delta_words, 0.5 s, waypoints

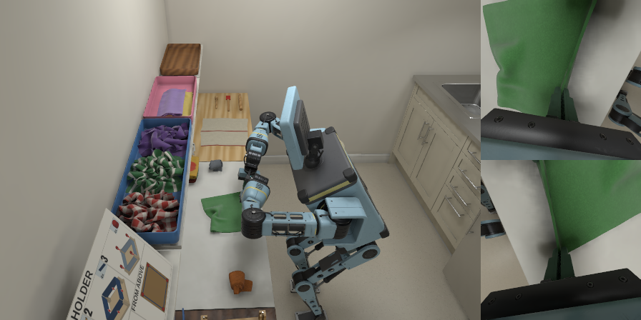R 47 1311 1398, -19 98 -11, -98 -19 -1, 3. L 45 1311 1241, -31 95 2, 95 30 6, 3. Base. Camera 1348, 1 62 78, 100 -2 0

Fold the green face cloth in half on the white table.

R away 2 tipaway 1 open 11 L right 1 down 1 away 1 tipaway 0 open 11 B500500500
